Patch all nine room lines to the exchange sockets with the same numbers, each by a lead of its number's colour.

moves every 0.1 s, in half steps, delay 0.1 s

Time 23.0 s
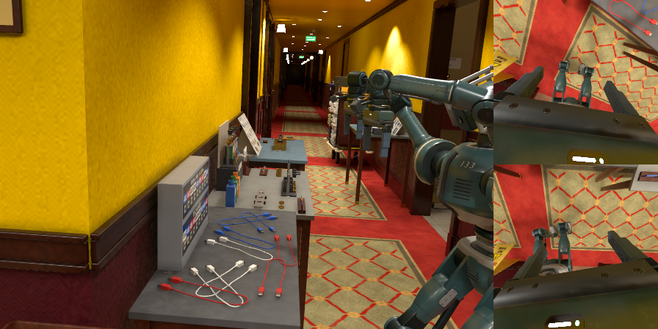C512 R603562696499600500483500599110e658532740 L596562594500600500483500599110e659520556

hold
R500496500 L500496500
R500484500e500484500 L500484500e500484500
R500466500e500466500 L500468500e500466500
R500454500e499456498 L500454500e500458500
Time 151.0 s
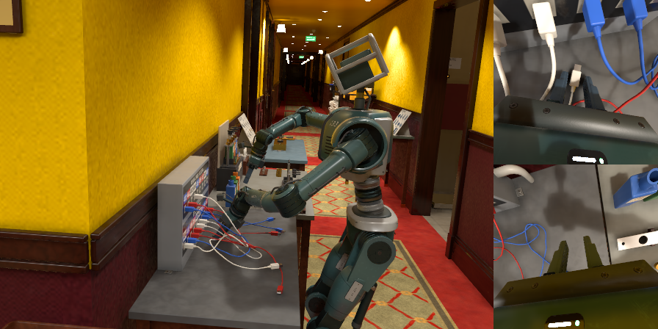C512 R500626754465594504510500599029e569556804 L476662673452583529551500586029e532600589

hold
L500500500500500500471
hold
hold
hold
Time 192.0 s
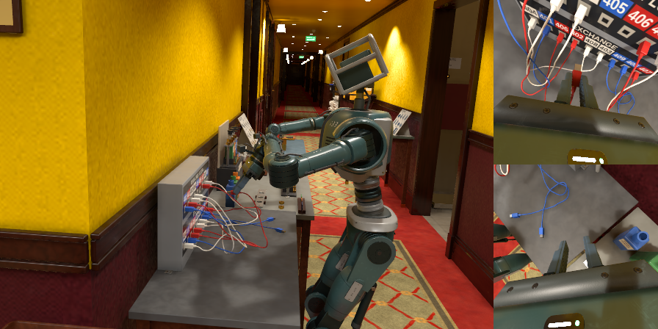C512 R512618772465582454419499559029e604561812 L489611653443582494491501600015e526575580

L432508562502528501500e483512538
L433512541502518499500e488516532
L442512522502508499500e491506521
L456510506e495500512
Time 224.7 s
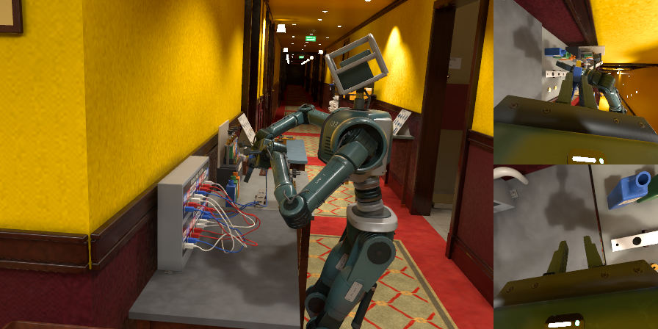C512 R500626759465594503510500599029e572553806 L507590705464526589516407534013e541612591

L433574491539464489500
L429572493531470493500
L430562494524478496500
L429548499516486498500
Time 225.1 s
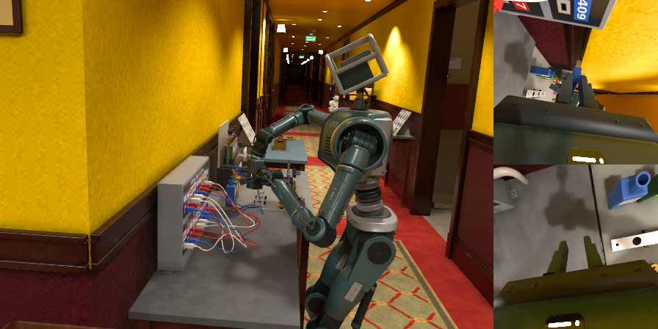C512 R500626759465594503510500599029e572553806 L490605703441503580501400505013e563630601

L432536502508492498500
L443524505502496499500
L457518503
L478508502
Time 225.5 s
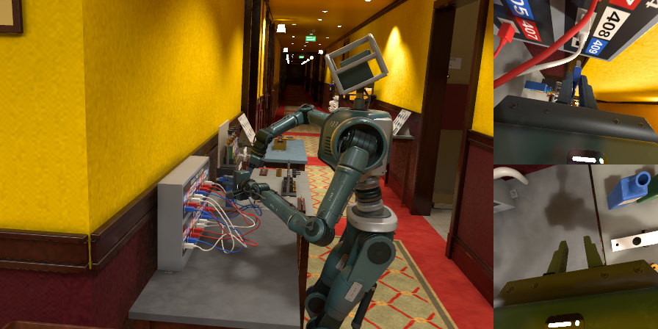C512 R500626759465594503510500599029e572553806 L477612704437500577500400500013e559629604

L494502500
hold
hold
L488500501
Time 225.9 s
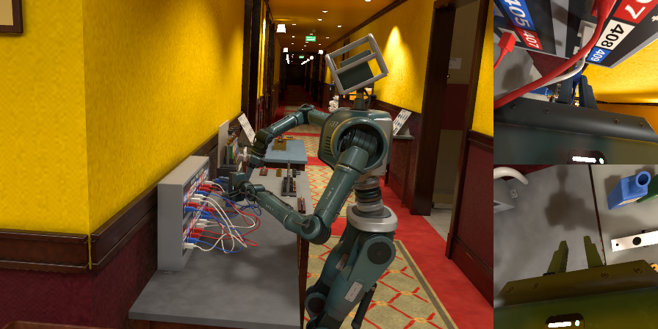C512 R500626759465594503510500599029e572553806 L474614704436500577500400500013e557628605

L478502502502500499500
L478500502
L482500501
L484500500
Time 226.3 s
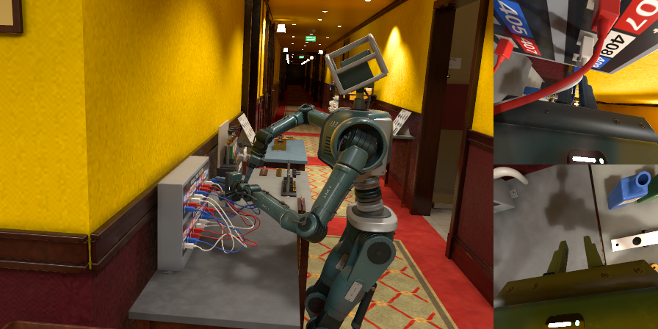C512 R500626759465594503510500599029e572553806 L470614704436499577500400499013e554626605

L484502502
L482502503
L478502502
L469502502
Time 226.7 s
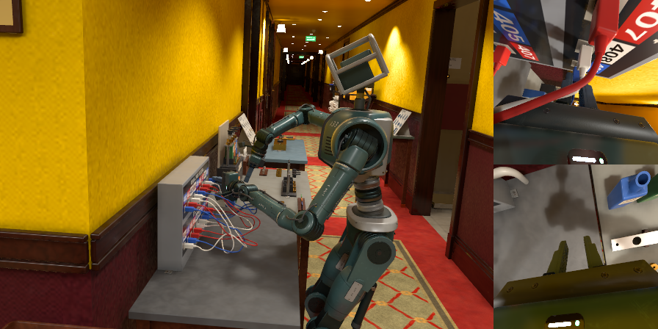C512 R500626759465594504510500599029e572553806 L467614705437499577500400499013e551625605

L464502504
L468502503
hold
hold
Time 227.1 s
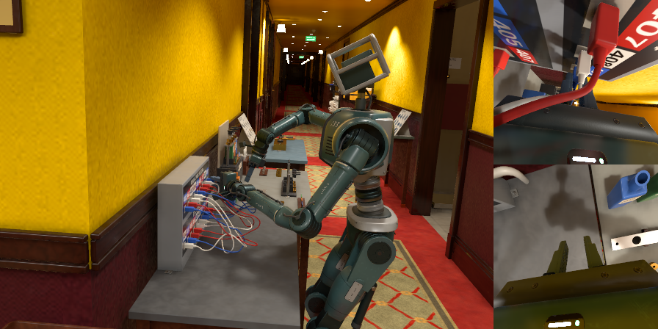C512 R501626759465594504510500599029e572553805 L466614705437499578500400499013e548623605

hold
L486500502
L498500501
L500500500
L500500500
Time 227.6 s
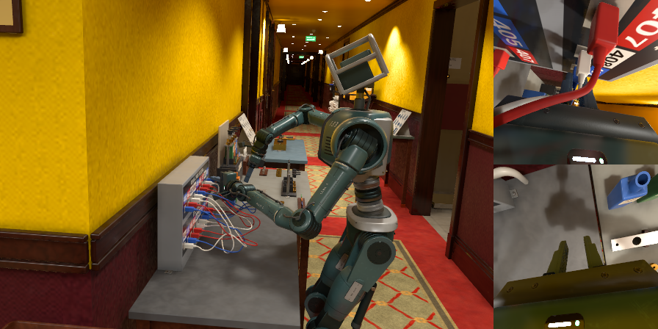C512 R500626759465594503510500599029e572553806 L466614705437499578500400499013e549624605

hold
hold
L500500500500500500516
hold
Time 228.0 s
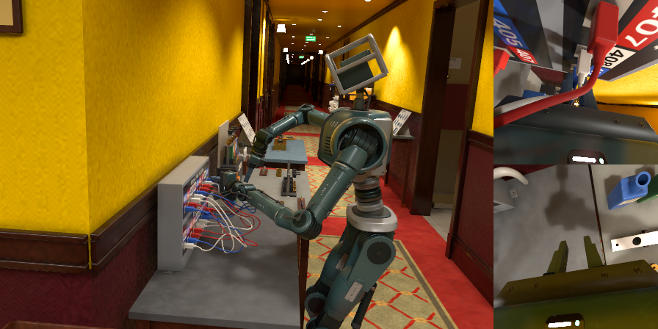C512 R500626759465594503510500599029e572553806 L466614705437499577500400499013e549624605

hold
hold
L503500497
L528498482
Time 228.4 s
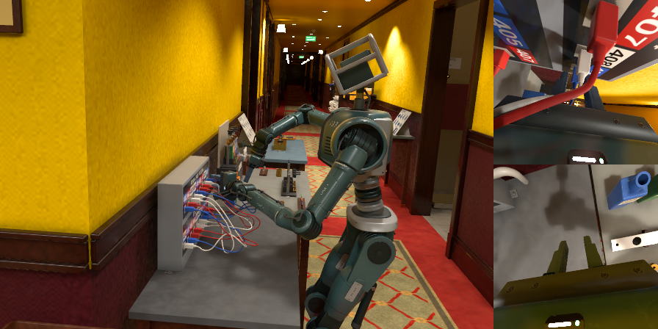C512 R500626759465594503510500599029e572553806 L466614705437499577500400499029e549624605

L555496466
L581490463496500501500e565522457
L593486470488500501500e568520462
L580488480469500502500
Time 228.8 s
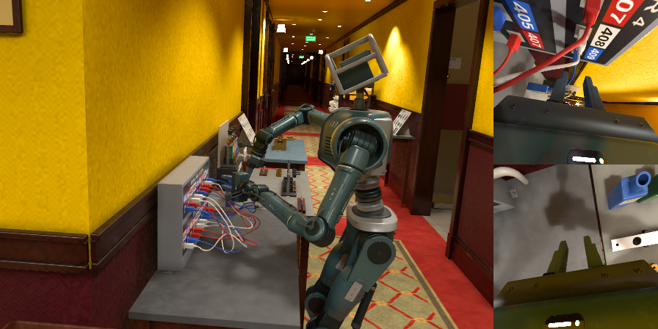C512 R500626759465594503510500599029e572553806 L480612698436501577500400502029e559628599

L556492486450500506500
L533496491441500506500
L516498491439502504500
L509500479439502504500
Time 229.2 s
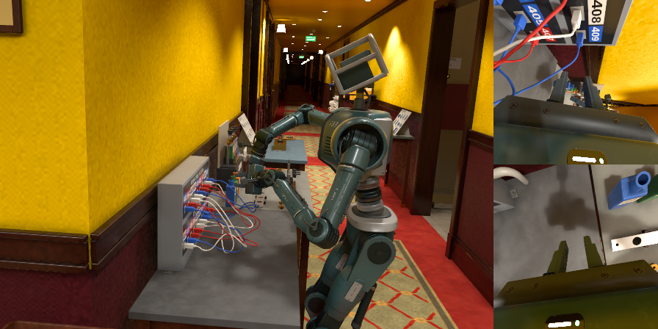C512 R500626759465594503510500599029e572553806 L491610695436527572504408538029e561627595

L506504461440502502500
L504508432444504499500e446446461
L504512408448506498500e465440435
L499514392459508495500
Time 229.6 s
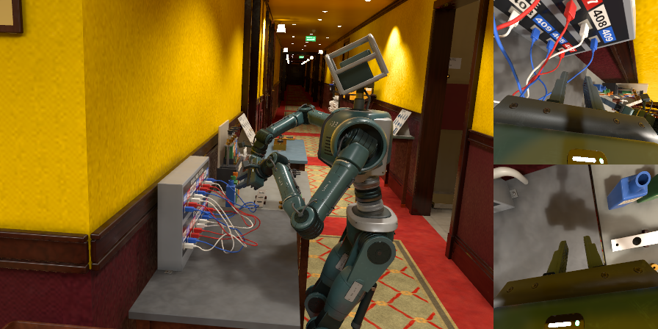C512 R500626759465594503510500599029e572553806 L492612683437554555507433574029e548618591

L498516388471508492500
L498516387479506491500
L498516387481504493500
L498516388481504491500
